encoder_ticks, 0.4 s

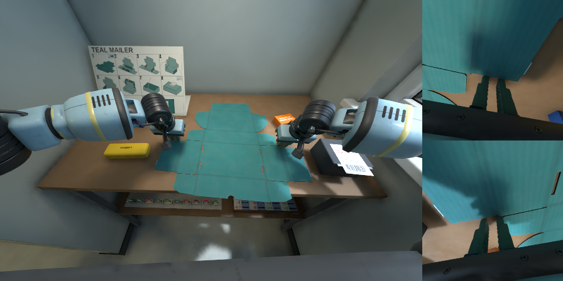R joints 118 56 -99 106 -113 69 -117, 567 -308 15, 34 -4 -94, 13 99 0, 15. L joints 119 29 -100 91 -110 68 -120, 619 132 15, 34 -4 -94, 11 99 0, 15. Torso joints 356. Base. Head -2 49. Camera 210 -3 454, 66 -3 -75, -4 -100 0
3386,2689,918,3259,757,2834,717,15,3398,2383,908,3078,799,2822,684,15,356,0,0,2048,2022,2601

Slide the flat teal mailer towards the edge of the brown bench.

3379,2721,917,3345,729,2860,788,15,3399,2411,902,3137,791,2830,696,15,356,0,0,2048,2023,2601
